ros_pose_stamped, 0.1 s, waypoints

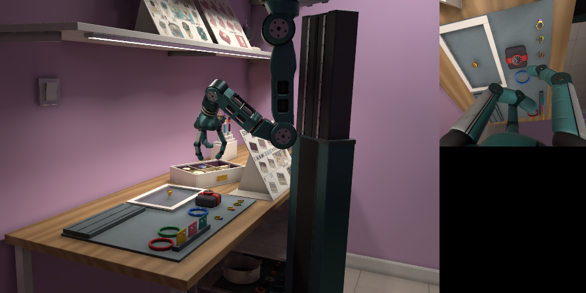R 259 -155 192, 0 0 -100, -6 100 0, 52, tips 0 30 107, 32 19 153, -32 18 153. Base. Camera 783 1263 489, -37 -91 -17, -93 37 2
pose: {position: {x: 0.2585, y: -0.1548, z: 0.1922}, orientation: {x: -0.030, y: 1.000, z: 0.002, w: 0.000}}
gripper: {position: 0.0522}
thumb: {thumb_x: 0.0000, thumb_y: 0.0296, thumb_z: 0.1066}
index: {index_x: 0.0321, index_y: 0.0185, index_z: 0.1531}
middle: {middle_x: -0.0316, middle_y: 0.0183, middle_z: 0.1528}
base: {forward: 0.0000, left: 0.0000, turn_left: 0.000}

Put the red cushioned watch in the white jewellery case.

pose: {position: {x: 0.2583, y: -0.1547, z: 0.1711}, orientation: {x: -0.030, y: 1.000, z: 0.002, w: 0.000}}
gripper: {position: 0.0520}
thumb: {thumb_x: 0.0000, thumb_y: 0.0295, thumb_z: 0.1067}
index: {index_x: 0.0324, index_y: 0.0184, index_z: 0.1533}
middle: {middle_x: -0.0318, middle_y: 0.0182, middle_z: 0.1528}
base: {forward: -0.0002, left: 0.0000, turn_left: 0.001}
